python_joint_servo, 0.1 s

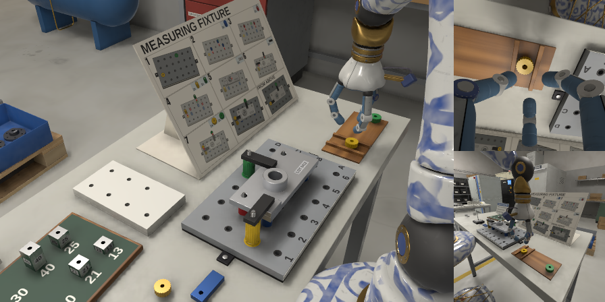R joints 60 22 2 102 -1 56 -128, 297 -376 78, 0 1 -100, 32 95 1, 36, tips 0 -26 146, 22 13 146, -22 13 147. Torso joints 472. Base. Camera 85 442 593, 45 -67 -60, -83 -55 -1
arm.servo_j([1.044, 0.380, 0.042, 1.787, -0.015, 0.985, -2.238])
arm.gripper.move(0.036)
arm.move_thumb(0.000, -0.026, 0.146)
arm.move_index(0.022, 0.013, 0.146)
arm.move_middle(-0.022, 0.013, 0.147)
torso.move(0.472)
base.move(0.000, 0.000, 0.000)

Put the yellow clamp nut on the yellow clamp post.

arm.servo_j([1.032, 0.404, 0.020, 1.794, -0.005, 0.954, -2.144])
arm.gripper.move(0.033)
arm.move_thumb(0.000, -0.025, 0.146)
arm.move_index(0.021, 0.012, 0.146)
arm.move_middle(-0.020, 0.012, 0.146)
